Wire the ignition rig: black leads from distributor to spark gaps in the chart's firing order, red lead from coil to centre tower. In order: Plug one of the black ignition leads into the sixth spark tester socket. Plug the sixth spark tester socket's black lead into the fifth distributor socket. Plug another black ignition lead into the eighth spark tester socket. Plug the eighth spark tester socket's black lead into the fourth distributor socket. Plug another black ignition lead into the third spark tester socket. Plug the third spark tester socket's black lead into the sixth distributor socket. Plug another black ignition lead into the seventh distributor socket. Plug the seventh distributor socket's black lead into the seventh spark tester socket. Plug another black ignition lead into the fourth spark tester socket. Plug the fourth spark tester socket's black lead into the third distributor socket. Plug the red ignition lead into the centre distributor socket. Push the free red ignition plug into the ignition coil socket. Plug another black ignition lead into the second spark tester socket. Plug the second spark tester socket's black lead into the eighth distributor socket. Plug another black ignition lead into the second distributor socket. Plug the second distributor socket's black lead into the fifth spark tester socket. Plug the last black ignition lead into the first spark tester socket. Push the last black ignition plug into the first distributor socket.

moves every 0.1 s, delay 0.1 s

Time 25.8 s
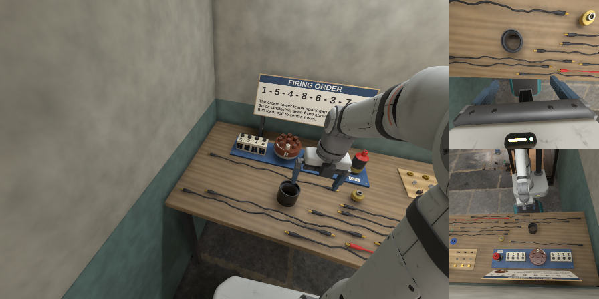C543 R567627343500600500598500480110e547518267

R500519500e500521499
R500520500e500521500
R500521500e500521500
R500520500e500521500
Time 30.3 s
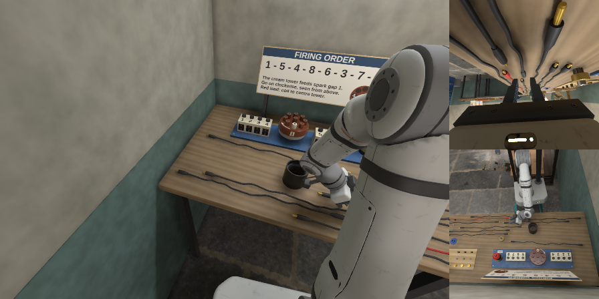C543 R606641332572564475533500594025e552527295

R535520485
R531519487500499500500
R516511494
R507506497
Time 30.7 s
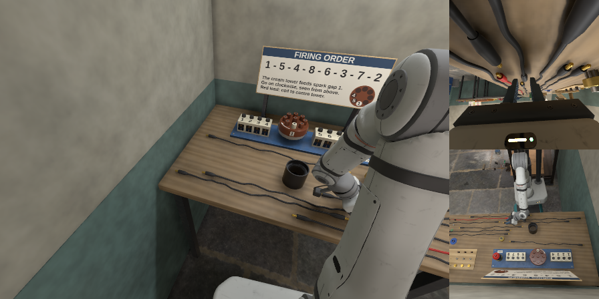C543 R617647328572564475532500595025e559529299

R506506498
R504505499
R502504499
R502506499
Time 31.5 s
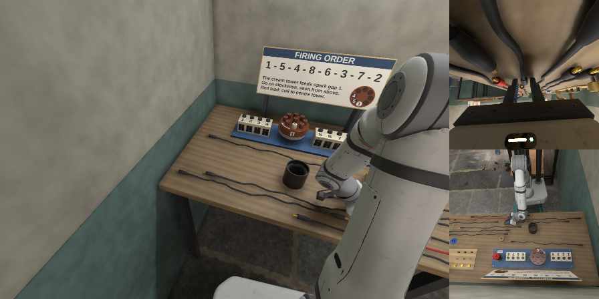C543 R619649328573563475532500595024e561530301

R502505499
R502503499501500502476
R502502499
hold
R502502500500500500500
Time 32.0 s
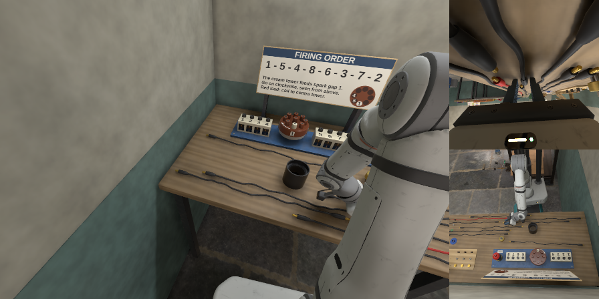C543 R619649327573564476532500595018e561530300

hold
hold
hold
hold
R501490501
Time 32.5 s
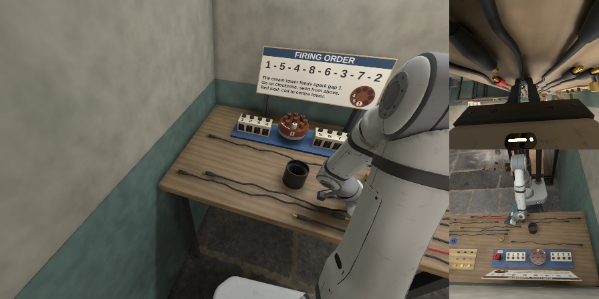C543 R619649327573564475532500595013e561530300

R499479501501501501500
R488471500506504503500
R476470502511508505500
R466470503513511506500
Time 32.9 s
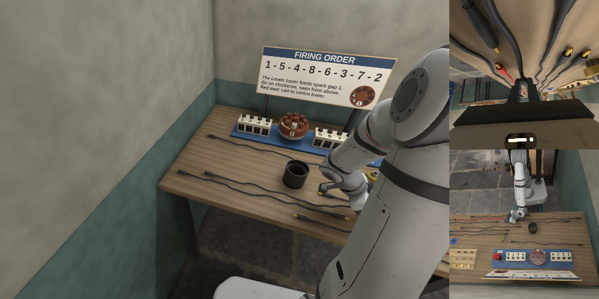C543 R615640327570568477536495593013e557526292

R461471504514511507500
R457472505514511507500
R456473506514511507500
R455476508513511507500
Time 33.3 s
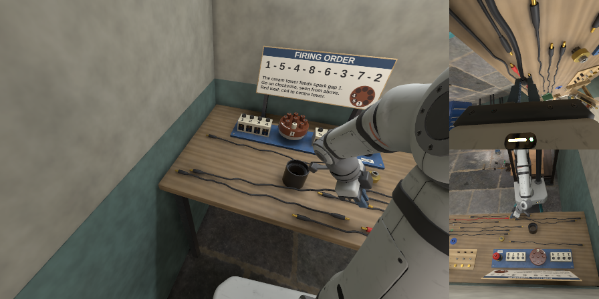C543 R596626330558580482553479582013e547519271

R456479508513511507500
R458482510514511507500
R461484512514511507500
R466487515514511507500
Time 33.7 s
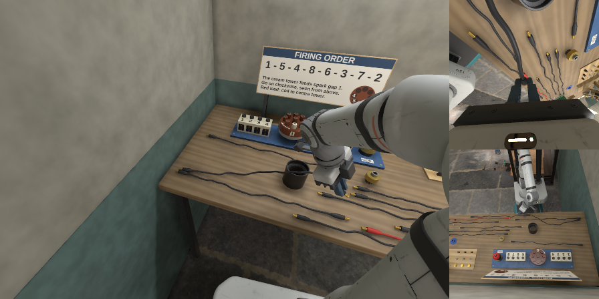C543 R578618334548588491568470567013e543518260

R471489517514511508500
R479491521514511508500
R486493524514511507500
R495496528514511506500
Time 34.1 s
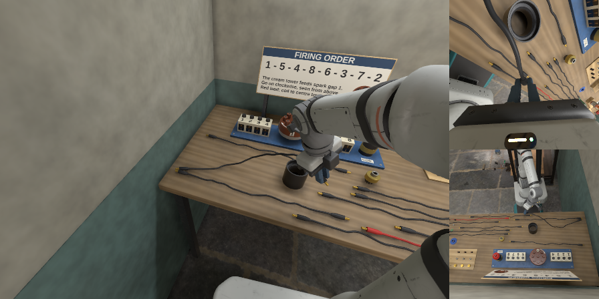C543 R568614342537593503581466548013e543518258

R502497531514510506500
R510498534514510507500
R516500536514511507500
R521501539514511507500
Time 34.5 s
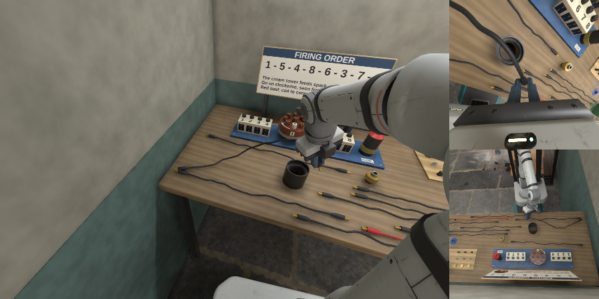C543 R571613357529594516591467527013e544518264

R524501541514510506500
R528502542514510506500
R530502543515511506500
R531503545515511506500
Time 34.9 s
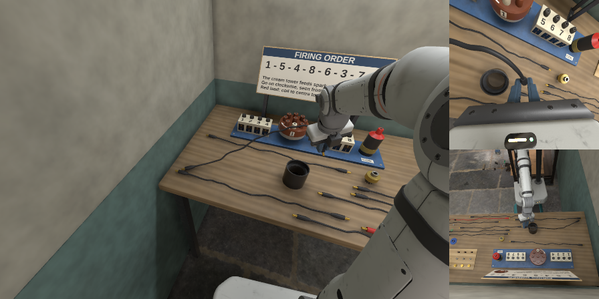C543 R583614375524592532596473505013e548520275

R532503545514510506500
R533503545514510506500
R533503545515511506500
R532504544515511506500
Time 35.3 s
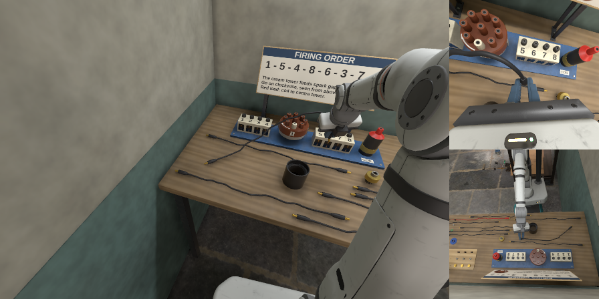C543 R597615395522586547598484485013e556524289

R532504543514510506500
R530504541514510506500
R525504535513510506500
R514502521509506504500
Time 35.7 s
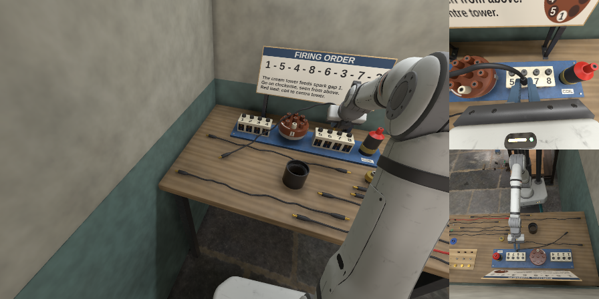C543 R608617411522578558595496470013e562530298

R505500507
hold
hold
hold
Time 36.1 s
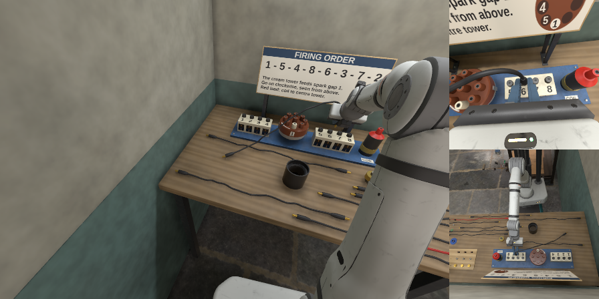C543 R611617414522576562594500466013e564532302

hold
R499500499
R498500500
hold
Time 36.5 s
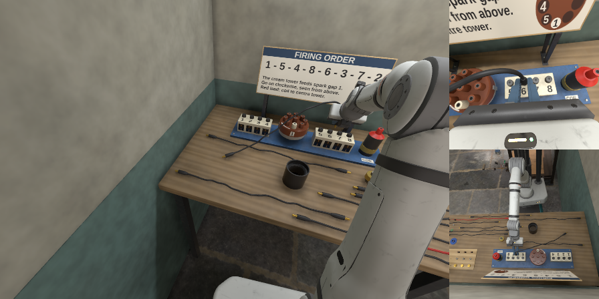C543 R611617414522576562594500466013e564532302

hold
hold
hold
R500507506500499500500
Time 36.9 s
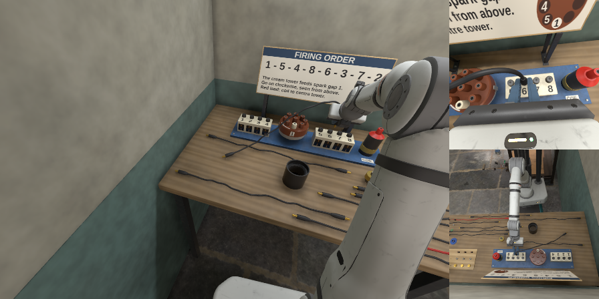C543 R610617414522576562594500466013e564532302

R500515512500498500500
R500515510
R500509503
R500508499
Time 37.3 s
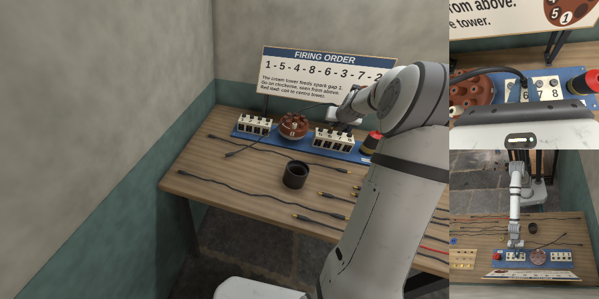C543 R610622418521576562595500468013e565534305

R500511500
R500508500
hold
hold
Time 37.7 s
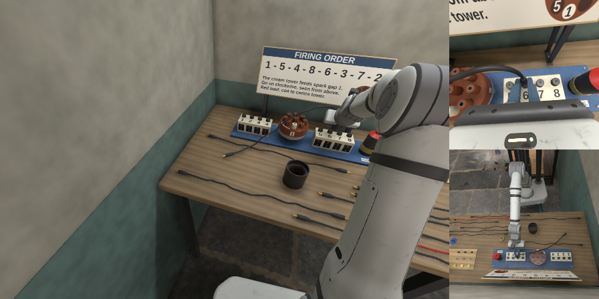C543 R611625418521575563595500468013e566535307

hold
hold
R500511501
R501519502
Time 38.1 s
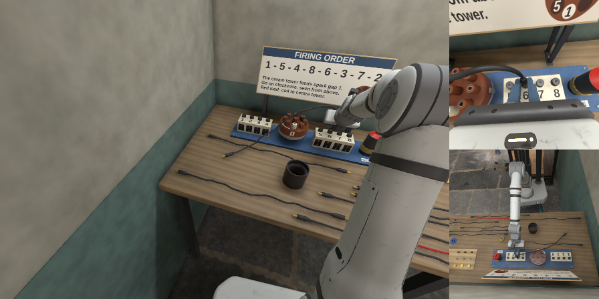C543 R611626418521575563595500468013e566536308

R501524504
R501527504
R501527504
R501521504
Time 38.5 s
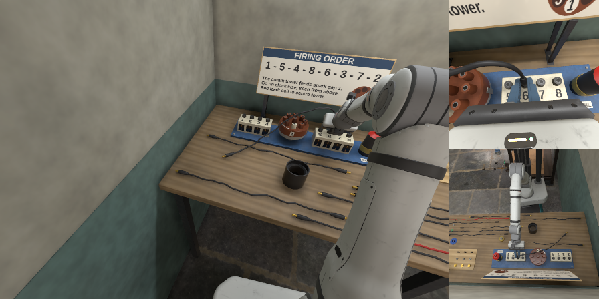C543 R611628420522573564595500468013e567537310

R500510501
R501503503500500500500
hold
hold
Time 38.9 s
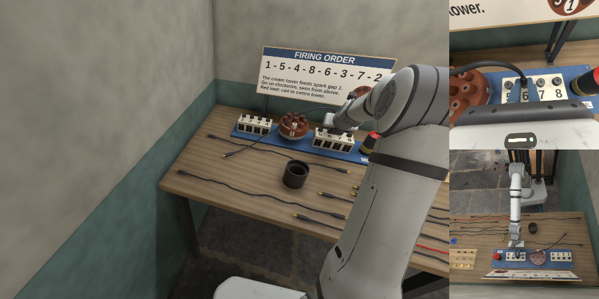C543 R611628419522573564595500468013e567536308

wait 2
R501503503500500500510
R501503503500500500506
hold
R501503503
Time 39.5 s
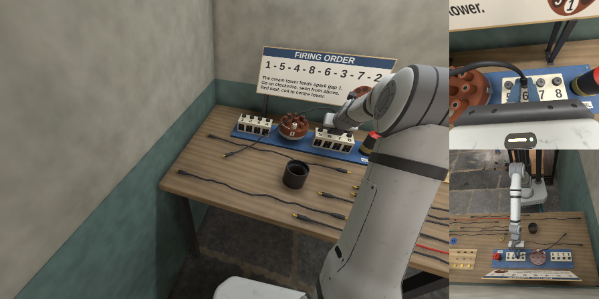C543 R611628419522573564595500468018e567537308

R499497497
R495489487
R490484480498501502506
R482486478494504507500
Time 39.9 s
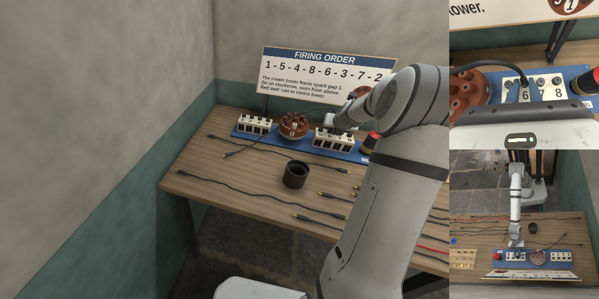C543 R609626415522574564595500468019e565533304

R474490479490507510500
R469493481488508511500
R465494482487508512500
R462495484487508512500
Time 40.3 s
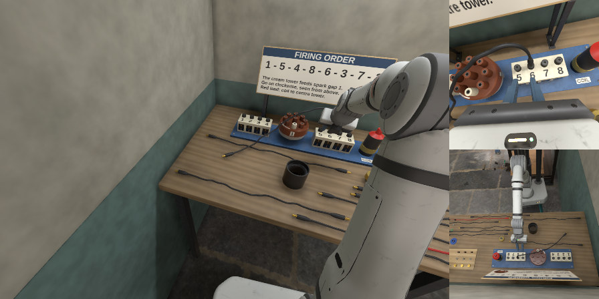C543 R600622408517583553591507459025e561530300

R458496486488508512500
R456498488488508512500
R456498490488508512500
R455499491488508512500
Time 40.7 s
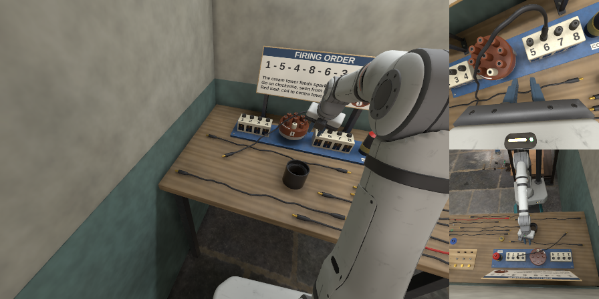C543 R580620400506594532582514445025e554529299

R454499491488508512500
R454500492488508513500
R454501494488508513500
R455502496488508512500
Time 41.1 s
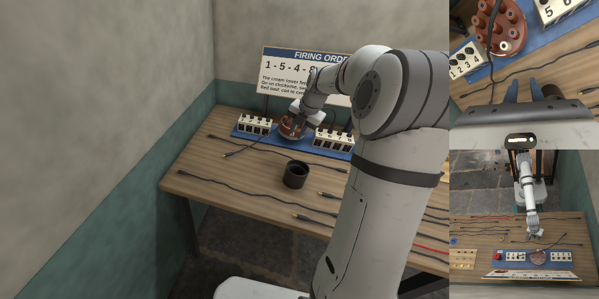C543 R560620397491598515572517432025e551530302

R456503499488507512500
R457506501489508512500
R459508504489508512500
R460511507488508513500
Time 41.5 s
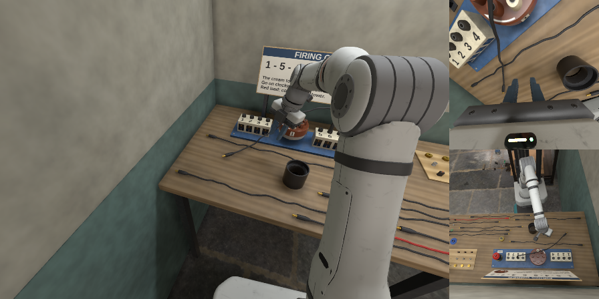C543 R543621396477597501562516423025e548533308

R463514509488508513500
R466517511488508512500
R469518511489508512500
R472521512489508512500
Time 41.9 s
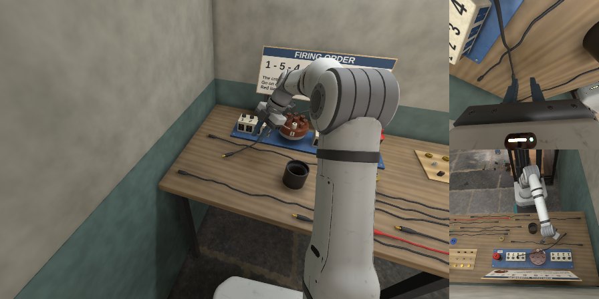C543 R525628400457589487548510413025e546544323

R476523510489508512500
R482526508488508513500
R489523506490507511500
R495512503
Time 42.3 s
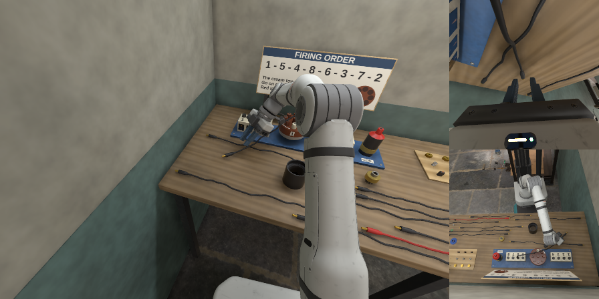C543 R516639404440577478536501407025e547556333

R499502500
hold
hold
hold
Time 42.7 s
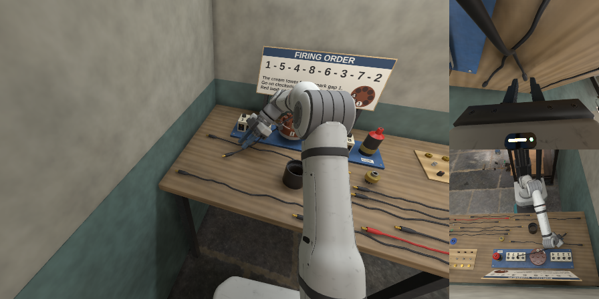C543 R515640405438575477534500406025e548557334

hold
hold
hold
R494500497498498504500
R487502495497497508500
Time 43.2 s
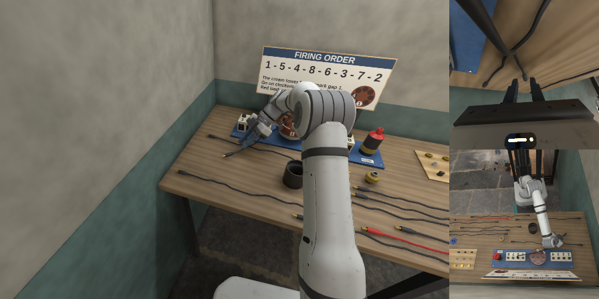C543 R514640404436573476535500406025e548557335

R483504495497496509500
R482504495497496508500
R481510494498497505500
R481517492
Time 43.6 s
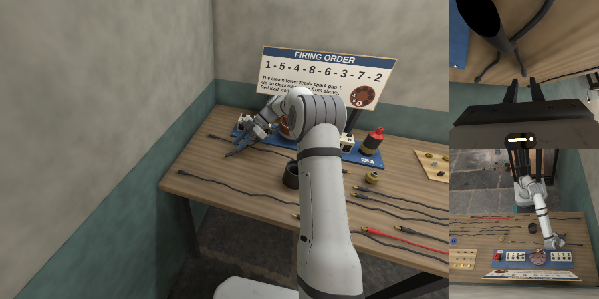C543 R508642402431565470540500408025e547561337

R484516492
R488512494
R493508497
R497506498
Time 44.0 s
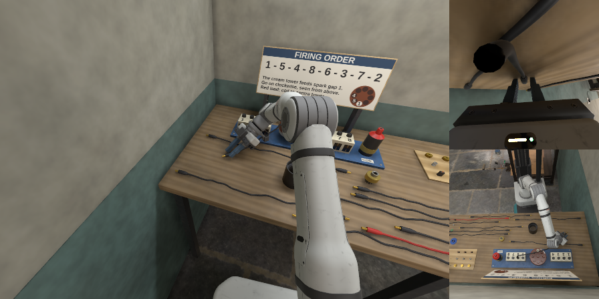C543 R501648399430565469540500408025e543562338

R499503499
hold
R500502500500500500475
hold
hold
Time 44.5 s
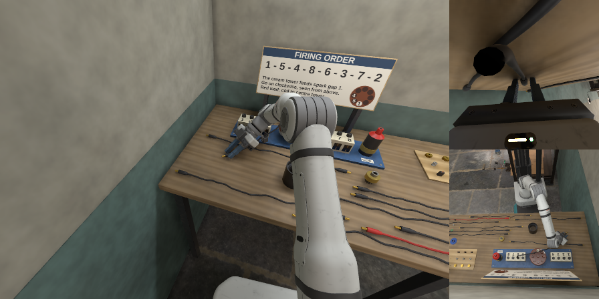C543 R501649399430565469540500408023e543562338

R499502500
hold
hold
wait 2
R500492501505497495500
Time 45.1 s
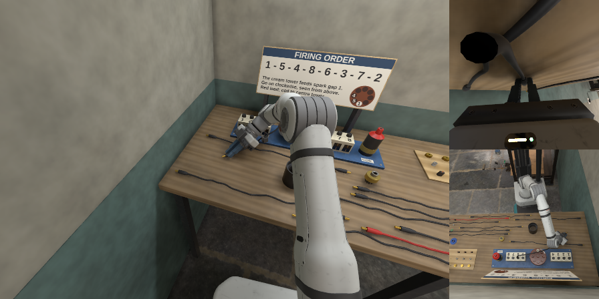C543 R501649399430565469540500408013e543562338

R503482502511494490500
R509475504514493487500
R516477507513493487500
R522480511513493488500
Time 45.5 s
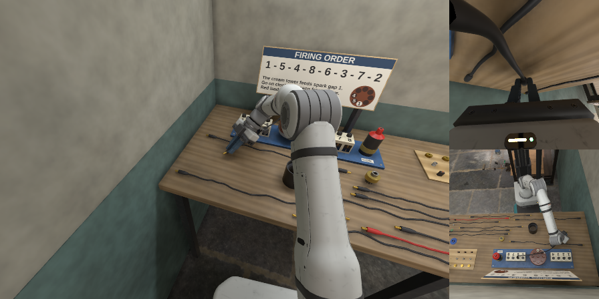C543 R503643400441576474547507412013e541555333

R526481513513492488500
R530481514513493488500
R532482515513493487500
R533482516513493487500
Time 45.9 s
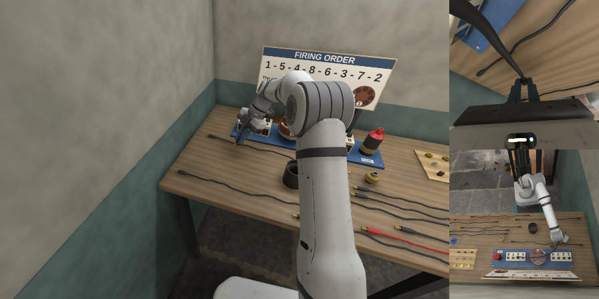C543 R516634406460591487559515421013e542548326

R533482516513493488500
R534482517513493488500
R535483517513493488500
R536483518513493487500
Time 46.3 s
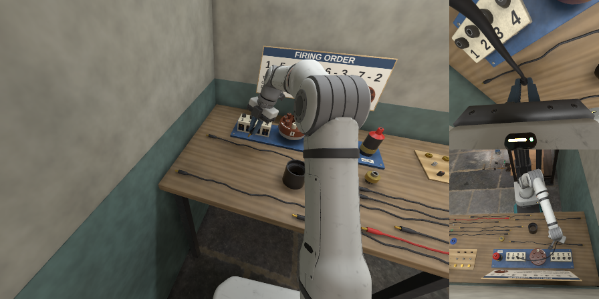C543 R530626414478598502570517431013e544544322

R536483518513493487500
R536483518513493488500
R536484518513493488500
R536485518513493488500
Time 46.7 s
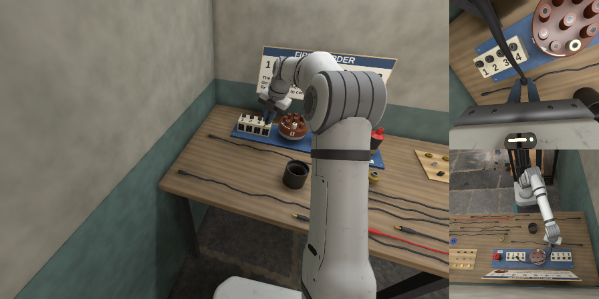C543 R546619422495598520580516443013e546541319

R535486518513493488500
R535488517514493488500
R536491517514493487500
R534494517513493487500
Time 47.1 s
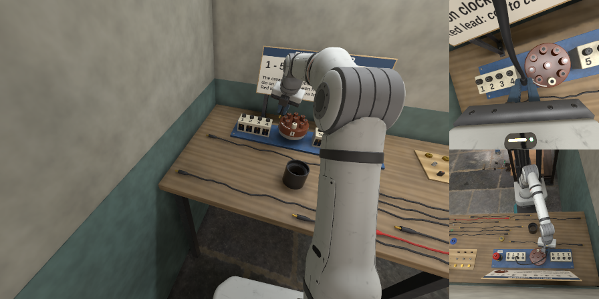C543 R561613430509591540588511455013e549539316

R533497516513493488500
R531499514513493488500
R526501512512493489500
R514501507508496493500
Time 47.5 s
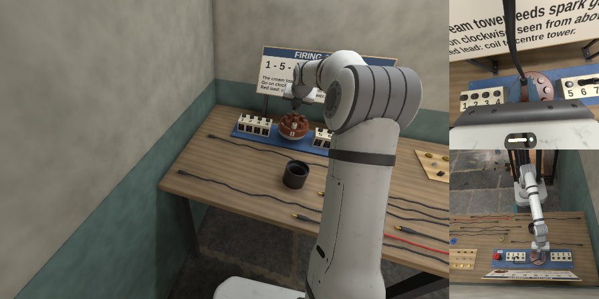C543 R575612437519580558594502466013e552538315

R504500502
R500499500
hold
hold
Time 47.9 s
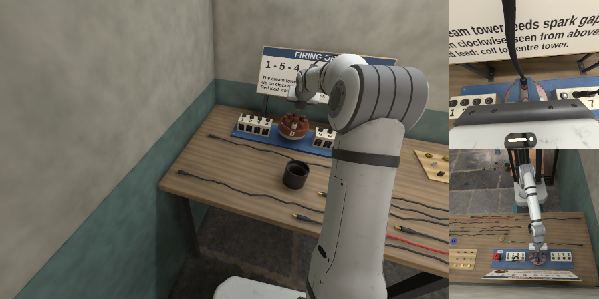C543 R578612438521576562595500468013e552538314

hold
hold
hold
hold
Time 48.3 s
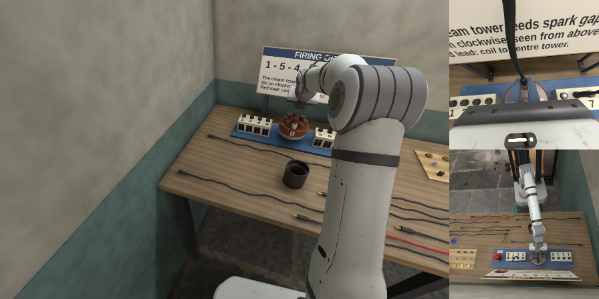C543 R578613438521576562595500468013e552538314

R499503499501500500500
R498508499
R499511499
R500511500
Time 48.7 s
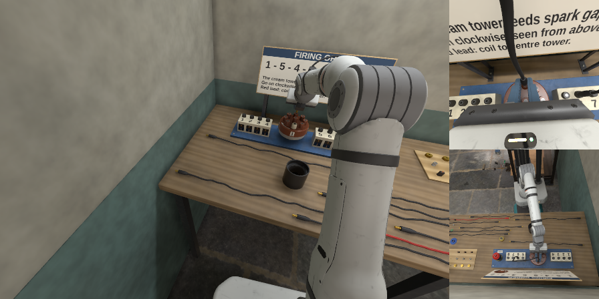C543 R577616438521575562595500468013e552538315

R500507500
hold
hold
hold
R501512501
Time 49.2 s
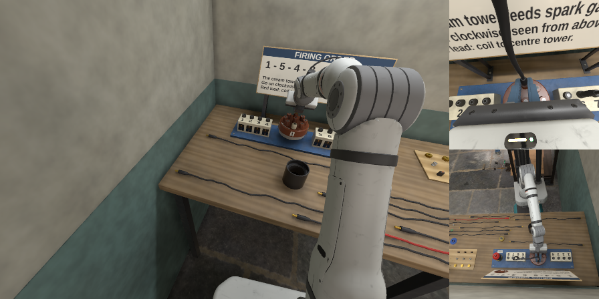C543 R577617438521575563595500468013e552539315

R501520502
R502525504
R502528505
R502528505
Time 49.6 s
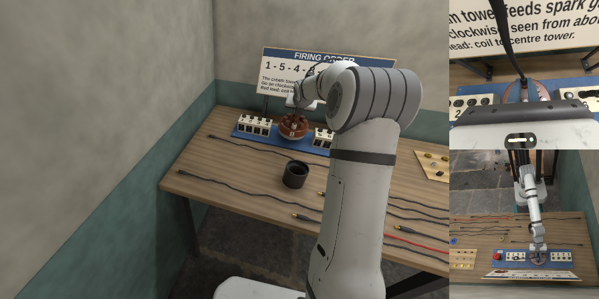C543 R577618439521573564595501468013e553539318

R502522504497500501500
R501510501
R500499498
R500496498
